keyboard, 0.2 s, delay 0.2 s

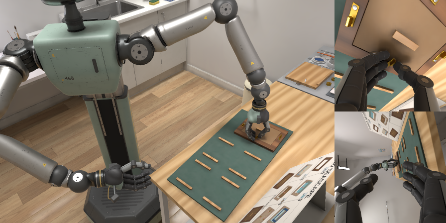R -121 765 592, 97 10 20, -11 99 0, 49, tips 0 -34 145, 23 33 147, 0 33 147, -23 33 147. L 366 863 861, 6 99 -11, 97 -9 -24, 10, tips 0 15 145, 23 -11 146, 0 -13 147, -23 -13 147. Base. Camera 904, -4 63 78, 100 6 0

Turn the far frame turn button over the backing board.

L> a1 w1 q6 x2 thumb 0 -1 0
